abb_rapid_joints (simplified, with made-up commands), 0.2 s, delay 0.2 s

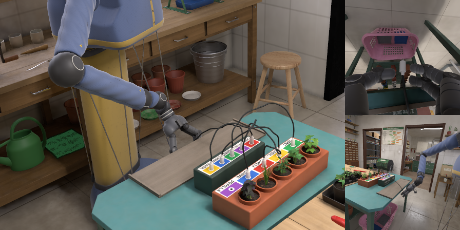R joints 60 60 -123 124 13 -64 21, 561 -303 719, 61 -5 -79, 26 96 14, 31, tips 0 -27 158, 15 26 160, -15 26 160. Torso joints 795. Base. Camera 1500 -1843 1878, -49 73 -47, 85 52 -7
MoveAbsJ [60.1,60.0,-122.7,123.9,13.3,-63.8,20.7], v10, fine, tool0;
g_MoveTo 30.5;
Set_thumb [0.0,-27.4,158.2];
Set_index [15.2,25.6,160.4];
Set_middle [-15.2,25.6,160.4];
Set_torso [795.2];
Set_base [0.0,0.0,0.0];

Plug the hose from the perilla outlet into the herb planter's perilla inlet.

MoveAbsJ [59.9,59.6,-123.8,123.7,18.1,-64.1,17.1], v30, fine, tool0;
g_MoveTo 30.3;
Set_thumb [0.0,-27.2,158.9];
Set_index [15.2,25.5,160.5];
Set_middle [-15.2,25.7,160.3];
